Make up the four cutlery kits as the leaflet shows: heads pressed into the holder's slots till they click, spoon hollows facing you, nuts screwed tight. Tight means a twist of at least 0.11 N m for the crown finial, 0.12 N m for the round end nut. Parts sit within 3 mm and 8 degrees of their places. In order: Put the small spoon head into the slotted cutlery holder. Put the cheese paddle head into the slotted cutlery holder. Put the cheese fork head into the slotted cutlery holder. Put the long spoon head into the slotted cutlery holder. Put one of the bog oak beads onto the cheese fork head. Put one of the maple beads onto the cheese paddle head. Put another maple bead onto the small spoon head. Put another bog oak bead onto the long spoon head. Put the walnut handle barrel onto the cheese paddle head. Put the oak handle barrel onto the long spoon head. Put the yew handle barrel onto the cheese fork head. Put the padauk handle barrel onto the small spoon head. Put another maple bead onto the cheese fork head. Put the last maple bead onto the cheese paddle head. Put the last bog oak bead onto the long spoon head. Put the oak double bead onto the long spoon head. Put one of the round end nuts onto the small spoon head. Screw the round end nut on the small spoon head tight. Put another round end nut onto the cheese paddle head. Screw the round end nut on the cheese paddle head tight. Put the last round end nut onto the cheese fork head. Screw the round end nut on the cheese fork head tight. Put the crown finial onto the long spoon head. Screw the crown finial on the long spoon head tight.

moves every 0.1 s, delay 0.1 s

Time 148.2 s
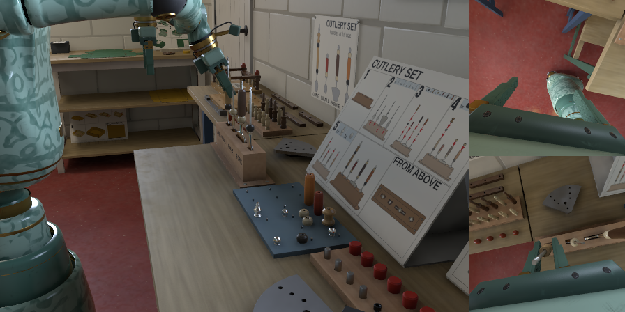C519 R495559553545589511524500403029e465495475 L434551606500600500523500403110e374485645

hold
hold
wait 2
R495499498
R489499497
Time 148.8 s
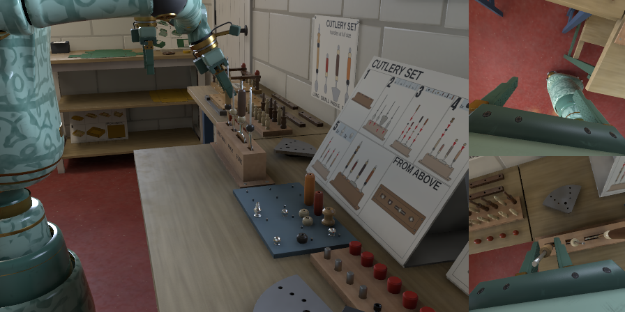C519 R495559553545589511524500403029e465495475 L434551606500600500523500403110e374485645

R486500496
R486500494
R485501487
R484502477500501500500
